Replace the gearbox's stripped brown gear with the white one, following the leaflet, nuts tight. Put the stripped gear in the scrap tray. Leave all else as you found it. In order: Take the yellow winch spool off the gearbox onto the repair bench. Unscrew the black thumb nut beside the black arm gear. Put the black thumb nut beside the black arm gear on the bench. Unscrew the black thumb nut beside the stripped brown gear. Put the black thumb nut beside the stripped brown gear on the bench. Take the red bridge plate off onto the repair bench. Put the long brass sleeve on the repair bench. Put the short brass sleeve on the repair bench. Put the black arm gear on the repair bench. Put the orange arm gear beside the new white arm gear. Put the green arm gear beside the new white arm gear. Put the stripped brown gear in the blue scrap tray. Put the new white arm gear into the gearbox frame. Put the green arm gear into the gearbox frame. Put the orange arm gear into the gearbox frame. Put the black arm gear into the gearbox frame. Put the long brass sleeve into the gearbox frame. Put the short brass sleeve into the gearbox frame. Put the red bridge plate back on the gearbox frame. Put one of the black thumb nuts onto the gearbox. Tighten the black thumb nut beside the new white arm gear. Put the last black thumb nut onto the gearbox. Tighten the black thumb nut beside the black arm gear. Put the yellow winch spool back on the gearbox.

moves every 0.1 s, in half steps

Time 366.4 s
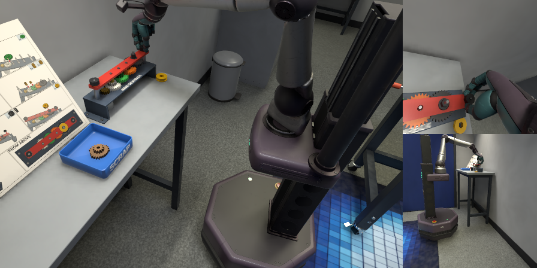C543 R461606465499600500447499585013t515533624i524557624m506565626r490543556l478542551e556536395

hold
R512500508500520498500t500512496i498496498m499484493
R514500507500560498500t494505498i499496498
R514500507500584498500t493504499
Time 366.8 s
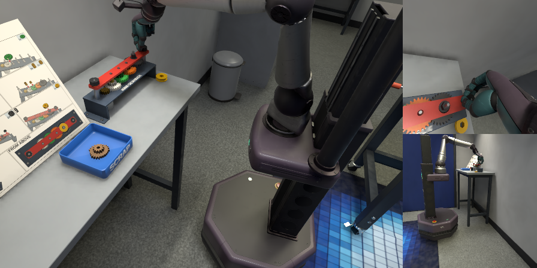C543 R460606465499600500456500590005t524539622i523555624m506564626r490543556l478542551e553538392

R515500505502570498500i499498499m500486494
Rt495507498m500485493
Rt495509497i499499500
Rt495510497m498486494
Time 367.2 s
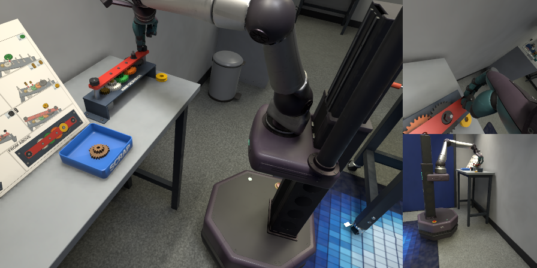C543 R460606466499600501484499599009t521536623i523555624m508564626r490543556l478542551e545545386

hold
R517502503499504496500t495508497m498487494
Rt498503499i500499500m500494498
Rt500499500i500501500m501500500
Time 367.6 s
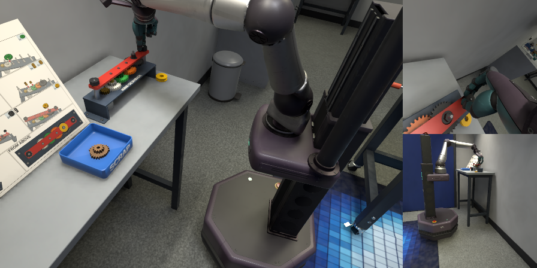C543 R460605466499600501485499599010t521536623i523556624m507565627r490543556l478542551e544545386

R517502505t500497500i500503500m501502500
Rt499495500i500504500m500504499
Rt496489501i500511500m499507499r500498504l500499503
Rt494488501i500512500m499505499r500499504
